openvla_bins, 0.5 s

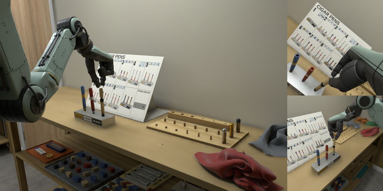R -176 -54 1125, 8 94 32, 61 -30 73, 0, tips 20 44 149, 22 68 151, 8 52 90, -13 48 79. Camera 414, -4 -97 -26

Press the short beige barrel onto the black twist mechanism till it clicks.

129 133 129 123 128 128 0 128 134 127 129 120 126 128 128 125 128 128 126
